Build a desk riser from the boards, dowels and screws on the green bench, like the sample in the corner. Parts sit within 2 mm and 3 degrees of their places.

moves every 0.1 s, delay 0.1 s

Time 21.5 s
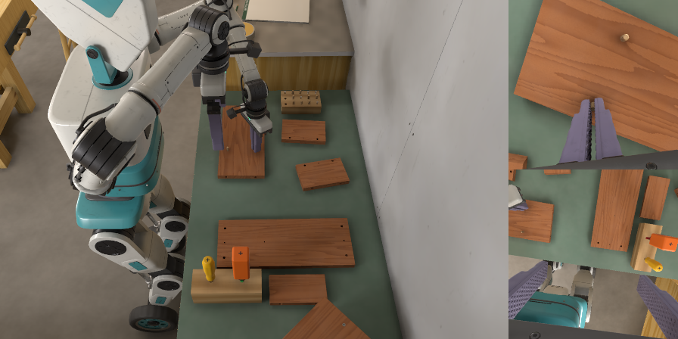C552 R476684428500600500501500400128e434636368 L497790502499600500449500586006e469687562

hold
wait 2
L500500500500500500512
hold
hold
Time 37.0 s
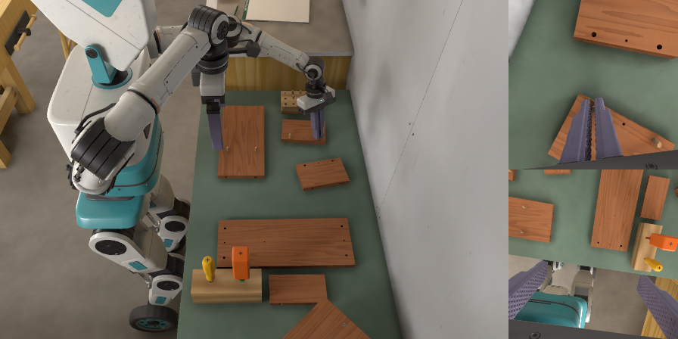C552 R475684428500600500501500400128e434636368 L553788514512597478414500449006e476701548

hold
hold
L500508500
L500505500
L500504500
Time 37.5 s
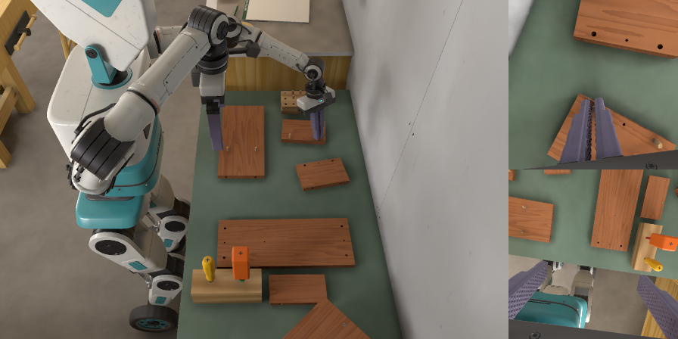C552 R476684428500600500501500400128e434636368 L553789514512597478414499449006e476701548

hold
hold
L500501500
hold
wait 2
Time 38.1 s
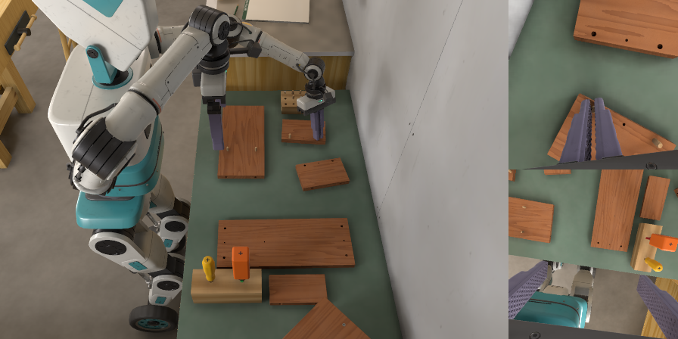C552 R476684428500600500501500400128e434636368 L553789514512597478414499449006e476701548

L500501500500500500512
hold
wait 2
L501500500
hold
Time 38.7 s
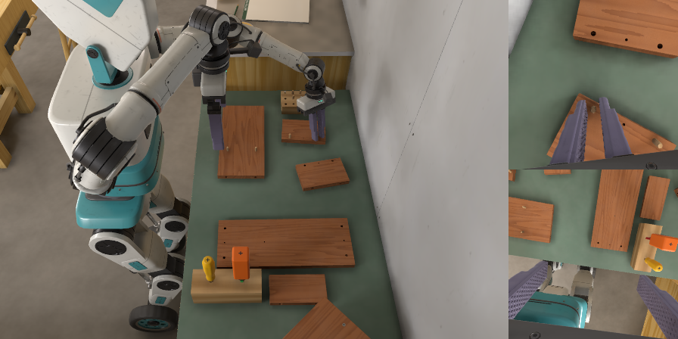C552 R476684428500600500501500400128e434636368 L553789514512597478414499449018e476701548

L500498500
L500496500
L500491501
L499485502500499500500
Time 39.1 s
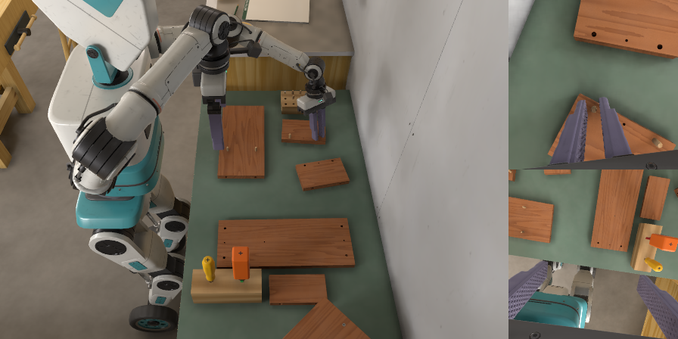C552 R476684428500600500501500400128e434636368 L553788514512597478414499449018e476700548

L497482508500495499500
L492485520500488498500
L488490534500479496500
L483494546500472495500
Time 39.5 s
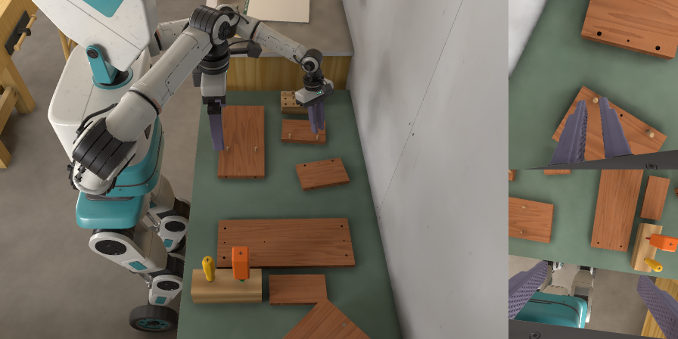C552 R476684428500600500501500400128e434636368 L551781518516597480419501441018e473694556

L479496552498468494500e466483548
L478497553496467493500e459497550
L478498552495467493500e457508546
L479496552494468492500e455508540
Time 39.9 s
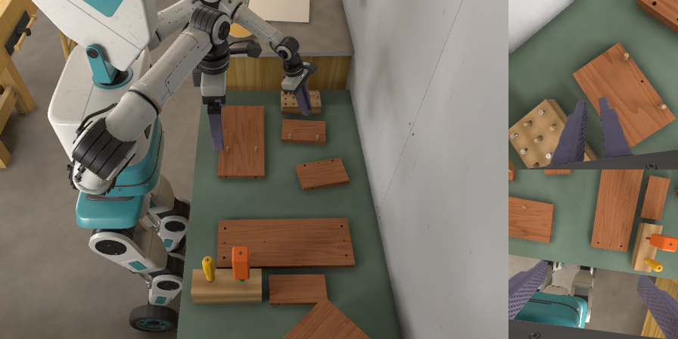C552 R476684428500600500501500400128e435636368 L543779540533594489455506411018e458688577

L481496548494471492500
L486498536495478494500
L492499522497486496500
L497499510
